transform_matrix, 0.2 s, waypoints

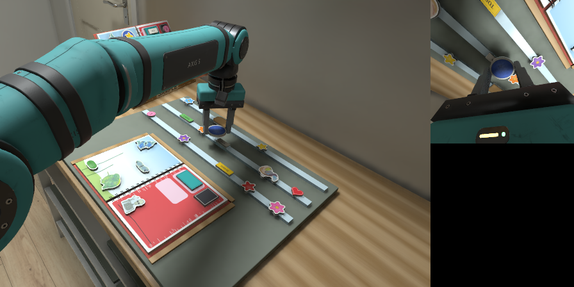R 857 203 71, 0 0 -100, -80 60 0, 50. Camera 345 -199 492, 64 50 -59, 66 -74 9
matrix: -0.600 -0.800 0.003 0.857 -0.800 0.600 0.000 0.203 -0.002 -0.003 -1.000 0.071; gripper: 0.050

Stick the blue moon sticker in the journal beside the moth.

matrix: -0.600 -0.800 0.000 0.794 -0.800 0.600 0.003 0.222 -0.002 0.002 -1.000 0.071; gripper: 0.040
